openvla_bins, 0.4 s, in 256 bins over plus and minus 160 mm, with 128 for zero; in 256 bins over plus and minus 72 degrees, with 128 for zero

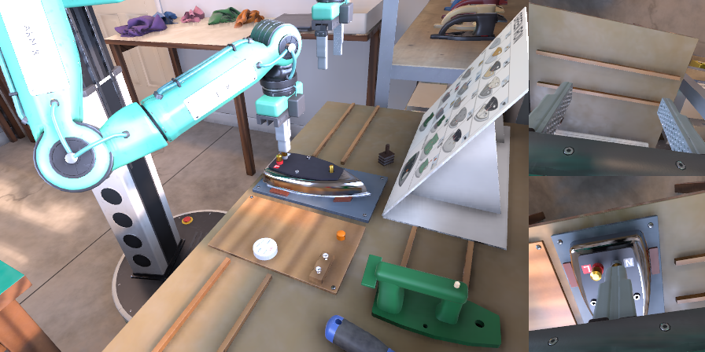R 42 -64 728, 11 81 58, 50 -55 67, 0. L 156 -282 819, 10 80 59, 48 -56 68, 91. Base. Camera 1254, -11 -81 -58

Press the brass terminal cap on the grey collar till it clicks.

127 122 123 128 128 128 0 129 128 128 128 128 128 211 128 128 128
